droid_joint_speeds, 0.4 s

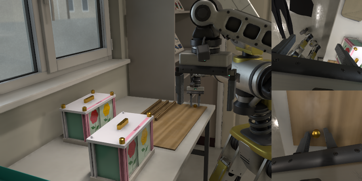R joints 115 132 -113 41 -91 88 -149, -95 -686 25, 12 22 -97, 87 -48 0, 37. L joints 134 59 -102 99 -63 112 -92, 380 301 413, 0 0 -100, 71 -71 0, 110. Torso joints 398. Base. Camera 686 859 626, -23 -93 -28, -97 25 -4

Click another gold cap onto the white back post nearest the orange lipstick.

[0.00, 0.00, 0.00, 0.00, 0.00, 0.00, 0.00, 1.00, 0.00, 0.00, 0.00, 0.00, 0.00, 0.00, 0.00, 0.00, 0.000, 0.000, 0.000, 0.000]
